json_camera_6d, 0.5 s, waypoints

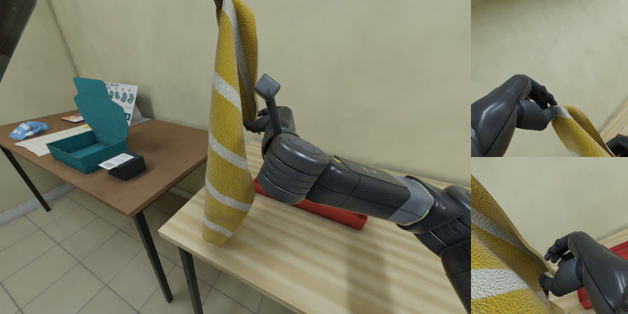R 45 -88 429, -53 -20 83, 78 -50 38, 28, tips 15 28 124, 21 69 125, 4 73 125, -13 70 122, -28 72 109. L -28 -262 283, 69 36 62, -56 82 15, 0, tips 19 -47 121, 22 -60 126, 4 -53 124, -13 -51 122, -27 -53 110. Base. Head -3 20. Camera 483, 1 -86 -50
{"right": {"position": [0.045, -0.088, 0.429], "rotation": [-0.334, -0.847, -0.415, 0.780, -0.495, 0.383], "gripper": 0.028, "thumb": [0.015, 0.028, 0.124], "index": [0.021, 0.069, 0.125], "middle": [0.004, 0.073, 0.125], "ring": [-0.013, 0.070, 0.122], "little": [-0.028, 0.072, 0.109]}, "left": {"position": [-0.028, -0.262, 0.283], "rotation": [0.454, 0.449, -0.769, -0.560, 0.816, 0.145], "gripper": 0.000, "thumb": [0.019, -0.047, 0.121], "index": [0.022, -0.060, 0.126], "middle": [0.004, -0.053, 0.124], "ring": [-0.013, -0.051, 0.122], "little": [-0.027, -0.053, 0.110]}, "base": [0.000, 0.000, 0.000], "head": [-0.050, 0.353]}

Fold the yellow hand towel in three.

{"right": {"position": [0.043, -0.088, 0.429], "rotation": [-0.334, -0.846, -0.415, 0.779, -0.495, 0.384], "gripper": 0.022, "thumb": [0.015, 0.029, 0.124], "index": [0.021, 0.064, 0.125], "middle": [0.004, 0.068, 0.125], "ring": [-0.013, 0.065, 0.121], "little": [-0.028, 0.068, 0.109]}, "left": {"position": [-0.028, -0.262, 0.283], "rotation": [0.455, 0.449, -0.769, -0.560, 0.816, 0.145], "gripper": 0.000, "thumb": [0.021, -0.079, 0.100], "index": [0.020, -0.033, 0.114], "middle": [0.004, -0.045, 0.119], "ring": [-0.013, -0.051, 0.122], "little": [-0.027, -0.053, 0.110]}, "base": [0.000, 0.000, 0.000], "head": [-0.050, 0.353]}
